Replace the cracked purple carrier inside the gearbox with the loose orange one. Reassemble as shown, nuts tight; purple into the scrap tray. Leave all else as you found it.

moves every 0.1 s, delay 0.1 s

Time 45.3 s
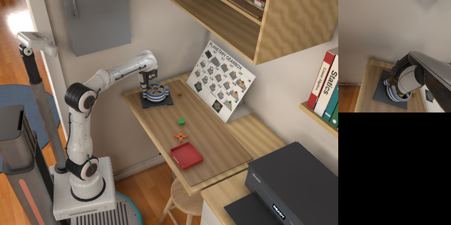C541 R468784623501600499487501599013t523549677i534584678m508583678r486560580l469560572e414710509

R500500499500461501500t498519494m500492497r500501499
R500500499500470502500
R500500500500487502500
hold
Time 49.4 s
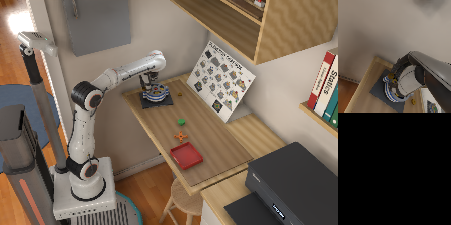C541 R468784620500600500470500596032t520542676i534596679m509594678r486557594l470555585e418711512

R487500519499504500500
R519500522499503500500i500499500
R538499512500503501500i500501500
R534500491501504500500
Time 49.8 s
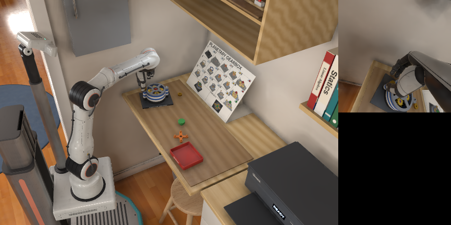C541 R467783626500600499476501597036t528534678i534591678m509592678r486557594l470555585e417711513

R511501477501504500500t495507499
R479498477501504499500t499502500
R460498489500504499500i500499500
R466499508500503499500t501500500i500492498
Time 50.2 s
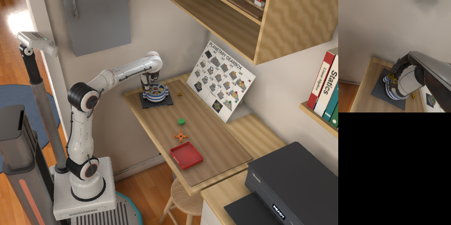C541 R468784620500600500483500599032t521541677i534596679m509594678r486557594l470555585e416710509

R489500521500503500500i500497500
R522500518499504501500i500499500
R540499506500504501500i500501500
R532499488501504500500t493503499
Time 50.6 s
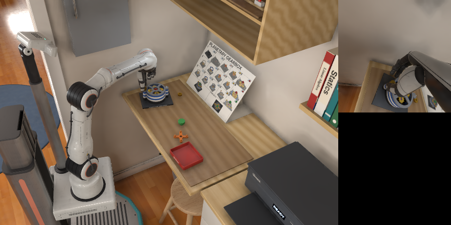C541 R468783626500600499489501599036t529534678i534591678m509592678r486557594l470555585e415710510

R508500476501503500500t494507498
R476498480501503499500t499502500
R459498494500504499500t501500500
R468500511499504499500i500493499
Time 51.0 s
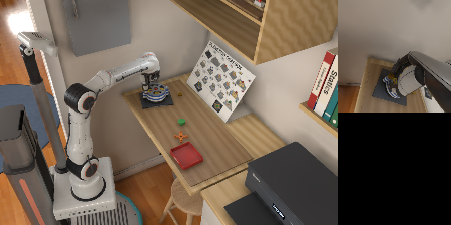C541 R467783620500600501495499600032t520542676i534596678m509594678r486557594l470555585e413709506

R491500522499504500500
R523500517500503500500
R540500501501503501500
R532500483501504500500t493503499
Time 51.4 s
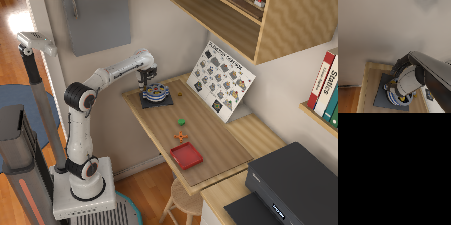C541 R468783626500600499501501600035t530535677i534591678m509592678r486557594l470555585e413710509

R507499475501504500500t492508499i500501500
R474498483501504499500t499502500
R458498499500504499500
R469500515499503500500i499493499
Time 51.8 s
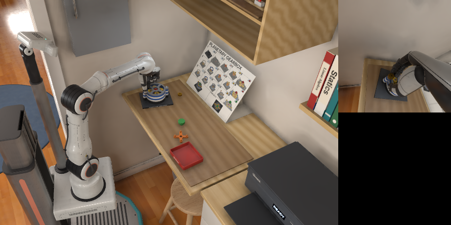C541 R467783620500600501508499600032t520541677i534596679m509594678r486557594l470555585e410709504

R495500522499503500500
R526500513500504500500i500499500
R540499496501504500500
R529499480501504500500i500501500
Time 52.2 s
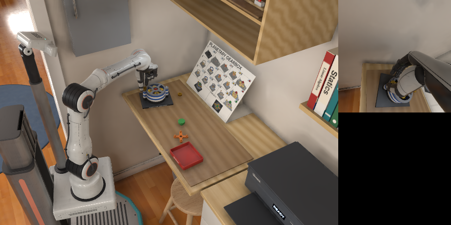C541 R468784626500600499514501599035t529535678i534591678m509592678r486557594l470555585e411709507

R503499475501504500500t494508498
R473499486500504499500t499502499
R459498504500503499500
R471500519499503500500t501499501i500493499
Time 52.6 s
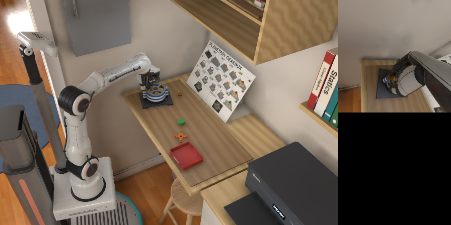C541 R467783620500600500520500598031t520542676i534596679m509594678r486557594l470555585e408709502

R497500522499503501500
R527499509500503500500i500499500
R540499491501504500500
R527499477501504500500t494503499i500501500
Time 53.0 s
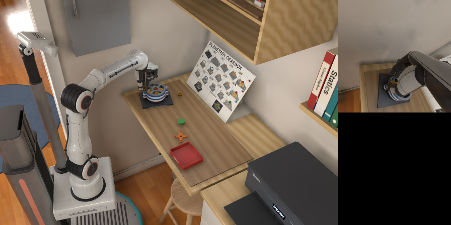C541 R469783626500600499525501597035t529535678i534591678m509592678r486557594l470555585e410709506

R500499475501504500500t494508498
R471499490500504499500t499502499
R459498509500504499500
R475500522499503500500t501499500i500494498
